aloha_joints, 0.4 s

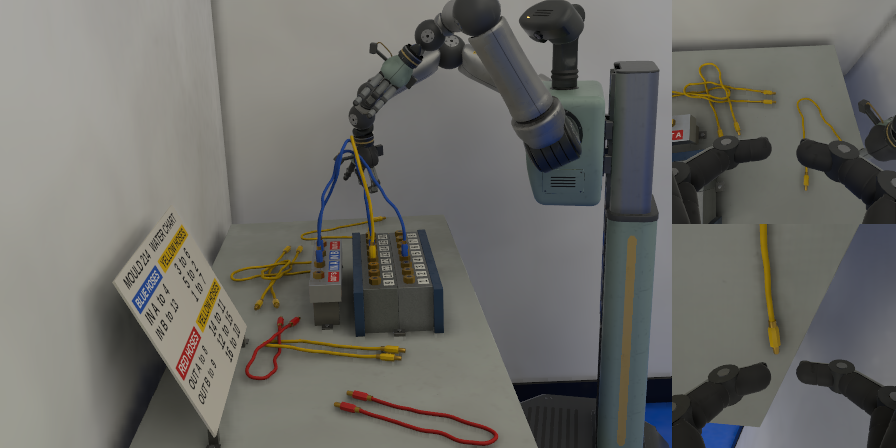R joints 121 13 -132 80 -70 30 -160, 613 -178 103, 1 -16 -99, 65 -75 13, 17, tips 0 -19 129, 23 103 129, 0 16 131, -23 103 129. L joints 154 20 -107 113 -75 12 -84, 541 66 403, 71 2 -71, 8 -100 4, 17, tips 0 18 129, 23 -100 131, 0 -16 130, -23 -100 131. Torso joints 622. Base. Camera 28 2077 726, 28 -91 -30, -96 -28 -5
[2.687, 0.355, -1.875, 1.974, -1.302, 0.210, -1.460, 0.13, 0.000, 0.018, 0.129, 0.023, -0.100, 0.131, 0.000, -0.016, 0.130, -0.023, -0.100, 0.131, 2.103, 0.224, -2.302, 1.405, -1.226, 0.521, -2.793, 0.14, 0.000, -0.019, 0.129, 0.023, 0.103, 0.129, 0.000, 0.016, 0.131, -0.023, 0.103, 0.129, 0.622, 0.000, 0.000, 0.000]

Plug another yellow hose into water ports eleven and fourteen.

[2.687, 0.356, -1.875, 1.975, -1.303, 0.211, -1.459, 0.14, 0.000, 0.018, 0.129, 0.023, -0.104, 0.128, 0.000, -0.016, 0.130, -0.023, -0.103, 0.129, 2.060, 0.210, -2.308, 1.387, -1.207, 0.502, -2.783, 0.14, 0.000, -0.018, 0.129, 0.023, 0.103, 0.128, 0.000, 0.017, 0.131, -0.023, 0.103, 0.128, 0.622, 0.000, 0.000, 0.000]
